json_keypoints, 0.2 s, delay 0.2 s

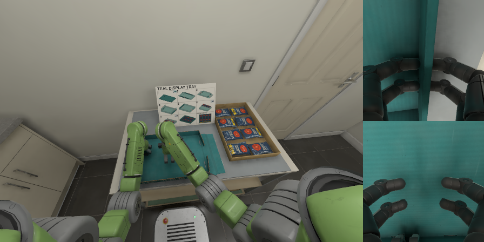R 438 33 45, 0 0 -100, -100 -1 0, 49, tips 18 -32 131, 18 33 132, -18 32 131, -18 -33 131. L 477 212 20, 0 16 -99, -3 99 16, 6, tips 19 10 126, 18 -12 126, -18 -12 125, -18 10 126. Base. Camera 109 -9 743, 65 -6 -76, -9 -100 0
{"right": {"points": [438.3, 32.6, 165.1, 472.6, 33.1, 45.1, 404.0, 32.5, 45.1], "thumb": [18.5, -32.1, 131.1], "index": [18.4, 32.6, 131.8], "middle": [-18.4, 32.3, 131.2], "ring": [-18.4, -33.4, 131.2]}, "left": {"points": [477.2, 193.1, 138.2, 476.9, 225.5, 21.9, 477.7, 199.5, 17.7], "thumb": [18.7, 10.4, 125.7], "index": [18.4, -11.9, 125.8], "middle": [-18.4, -12.3, 125.5], "ring": [-18.4, 9.6, 126.5]}, "base": [0.0, 0.0, 0.000]}

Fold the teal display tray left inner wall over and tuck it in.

{"right": {"points": [438.9, 34.1, 164.9, 472.8, 34.2, 44.8, 404.5, 33.7, 45.0], "thumb": [18.5, -32.1, 131.3], "index": [18.4, 32.3, 131.1], "middle": [-18.4, 32.4, 131.1], "ring": [-18.4, -32.2, 130.8]}, "left": {"points": [476.1, 230.5, 134.4, 475.7, 260.6, 17.8, 476.3, 240.9, 14.4], "thumb": [18.8, 4.3, 122.1], "index": [18.4, -1.8, 121.2], "middle": [-18.4, -1.1, 120.2], "ring": [-18.4, -7.6, 113.3]}, "base": [0.0, 0.1, 0.000]}
